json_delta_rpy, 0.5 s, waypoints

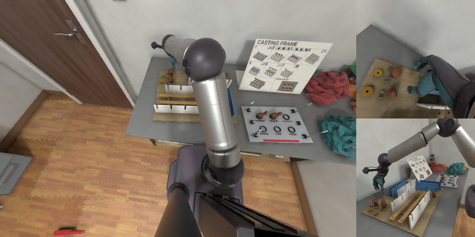R 666 274 119, -1 -1 -100, 99 -16 -1, 55, tips 15 12 124, 24 82 125, 6 82 125, -10 40 66, -21 39 60. Base. Camera 4 164 671, 44 6 -90, 14 -99 0

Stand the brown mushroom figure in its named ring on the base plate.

{"arm": {"position": {"x": 17.3, "y": 42.5, "z": -38.2}, "rotation": {"roll": 0.5, "pitch": -0.5, "yaw": 11.1}, "grip": 0.58, "thumb": {"thumb_x": 0.1, "thumb_y": -0.2, "thumb_z": 0.0}, "index": {"index_x": 0.0, "index_y": 0.2, "index_z": 0.0}, "middle": {"middle_x": 0.0, "middle_y": 0.4, "middle_z": -0.1}, "ring": {"ring_x": -0.1, "ring_y": -0.1, "ring_z": -0.1}, "little": {"little_x": 0.3, "little_y": 0.0, "little_z": 0.0}}, "base": {"forward": 0.2, "left": -0.4, "turn_left": 0.1}}
